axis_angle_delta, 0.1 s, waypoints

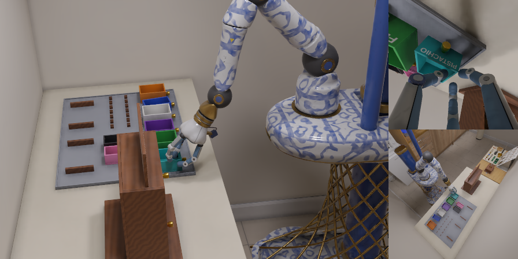R 537 98 859, 57 1 -82, -2 100 0, 24, tips 0 -20 146, 17 10 147, -18 10 146. Base. Camera 634 1663 1871, -9 -86 -50, -99 12 -3

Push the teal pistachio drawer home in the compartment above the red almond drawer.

position: 0.1 -0.1 -0.5; rotation: 0.54 0.84 -0.03 0.4; gripper: 2.0; thumb: 0.0 0.3 0.0; index: -0.3 -0.1 0.0; middle: 0.3 -0.1 0.0
base: 0.0 0.1 0.0
